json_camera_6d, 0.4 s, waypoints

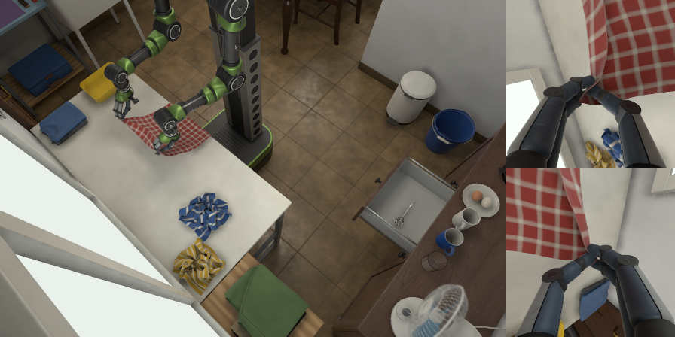R -643 -254 1685, -29 84 47, -39 34 -85, 0, tips 0 -2 144, 12 4 147, -12 4 147. L -440 -82 1610, -57 54 62, 74 1 68, 0, tips 0 4 144, 12 -3 147, -12 -3 147. Base. Camera 1827, -3 -42 -91
{"right": {"position": [-0.643, -0.254, 1.685], "rotation": [0.875, 0.429, -0.225, -0.389, 0.345, -0.854], "gripper": 0.000, "thumb": [0.000, -0.002, 0.144], "index": [0.012, 0.004, 0.147], "middle": [-0.012, 0.004, 0.147]}, "left": {"position": [-0.440, -0.082, 1.610], "rotation": [-0.359, -0.843, 0.401, 0.736, 0.008, 0.677], "gripper": 0.000, "thumb": [0.000, 0.004, 0.144], "index": [0.012, -0.003, 0.147], "middle": [-0.012, -0.003, 0.147]}, "base": [0.000, 0.000, 0.000]}

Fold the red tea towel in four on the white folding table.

{"right": {"position": [-0.642, -0.257, 1.685], "rotation": [0.875, 0.429, -0.225, -0.388, 0.344, -0.855], "gripper": 0.000, "thumb": [0.000, 0.023, 0.129], "index": [0.012, -0.018, 0.135], "middle": [-0.012, -0.017, 0.135]}, "left": {"position": [-0.439, -0.084, 1.609], "rotation": [-0.359, -0.842, 0.402, 0.735, 0.010, 0.678], "gripper": 0.000, "thumb": [0.000, -0.021, 0.129], "index": [0.012, 0.018, 0.135], "middle": [-0.012, 0.019, 0.135]}, "base": [0.007, 0.000, 0.000]}
